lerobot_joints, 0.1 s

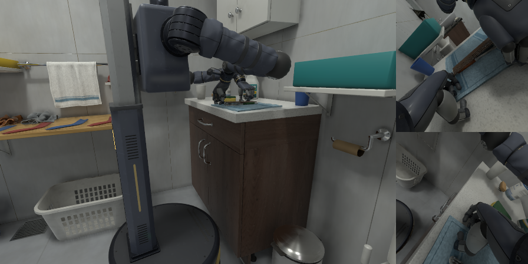R joints 72 11 -85 104 71 -64 4, 381 125 858, 0 -10 -99, 4 99 -10, 14, tips 17 27 106, 17 68 107, 6 44 74, -10 40 66, -21 39 59. L joints 60 37 -59 81 101 -74 -60, 554 119 857, 0 -10 -99, 5 99 -10, 13, tips 17 -27 106, 17 -67 107, 7 -43 74, -10 -40 66, -21 -39 60. Torso joints 639. Base. Camera -173 -810 1000, 40 88 -26, 91 -42 -3
{"right_j1.pos": 72.0, "right_j2.pos": 11.1, "right_j3.pos": -85.3, "right_j4.pos": 104.3, "right_j5.pos": 70.6, "right_j6.pos": -64.3, "right_j7.pos": 4.5, "right_grip.pos": 15, "right_thumb_x.pos": 17.3, "right_thumb_y.pos": 26.5, "right_thumb_z.pos": 106.2, "right_index_x.pos": 17.3, "right_index_y.pos": 67.5, "right_index_z.pos": 107.1, "right_middle_x.pos": 6.2, "right_middle_y.pos": 43.5, "right_middle_z.pos": 74.1, "right_ring_x.pos": -9.6, "right_ring_y.pos": 40.3, "right_ring_z.pos": 65.8, "right_little_x.pos": -21.3, "right_little_y.pos": 39.4, "right_little_z.pos": 59.4, "left_j1.pos": 60.1, "left_j2.pos": 36.7, "left_j3.pos": -59.2, "left_j4.pos": 80.7, "left_j5.pos": 100.9, "left_j6.pos": -73.5, "left_j7.pos": -60.1, "left_grip.pos": 14, "left_thumb_x.pos": 16.8, "left_thumb_y.pos": -27.0, "left_thumb_z.pos": 106.1, "left_index_x.pos": 17.5, "left_index_y.pos": -67.1, "left_index_z.pos": 107.4, "left_middle_x.pos": 6.5, "left_middle_y.pos": -43.3, "left_middle_z.pos": 73.9, "left_ring_x.pos": -10.0, "left_ring_y.pos": -40.5, "left_ring_z.pos": 66.0, "left_little_x.pos": -21.2, "left_little_y.pos": -39.3, "left_little_z.pos": 59.7, "t1.pos": 638.9, "forward.pos": 0.0, "left.pos": 0.0, "turn_left.pos": 0.0}

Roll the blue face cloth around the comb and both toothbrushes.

{"right_j1.pos": 71.9, "right_j2.pos": 11.5, "right_j3.pos": -85.4, "right_j4.pos": 104.5, "right_j5.pos": 70.6, "right_j6.pos": -64.4, "right_j7.pos": 4.3, "right_grip.pos": 6, "right_thumb_x.pos": 18.2, "right_thumb_y.pos": 33.2, "right_thumb_z.pos": 104.1, "right_index_x.pos": 18.3, "right_index_y.pos": 61.4, "right_index_z.pos": 105.1, "right_middle_x.pos": 6.2, "right_middle_y.pos": 43.5, "right_middle_z.pos": 71.1, "right_ring_x.pos": -9.5, "right_ring_y.pos": 40.3, "right_ring_z.pos": 62.8, "right_little_x.pos": -20.8, "right_little_y.pos": 39.4, "right_little_z.pos": 56.3, "left_j1.pos": 60.0, "left_j2.pos": 36.5, "left_j3.pos": -59.3, "left_j4.pos": 80.8, "left_j5.pos": 100.8, "left_j6.pos": -73.3, "left_j7.pos": -59.9, "left_grip.pos": 4, "left_thumb_x.pos": 17.8, "left_thumb_y.pos": -33.7, "left_thumb_z.pos": 104.0, "left_index_x.pos": 18.4, "left_index_y.pos": -60.4, "left_index_z.pos": 105.4, "left_middle_x.pos": 6.5, "left_middle_y.pos": -43.3, "left_middle_z.pos": 70.9, "left_ring_x.pos": -10.0, "left_ring_y.pos": -40.5, "left_ring_z.pos": 63.5, "left_little_x.pos": -20.7, "left_little_y.pos": -39.3, "left_little_z.pos": 56.6, "t1.pos": 638.7, "forward.pos": 0.1, "left.pos": 0.0, "turn_left.pos": 0.0}
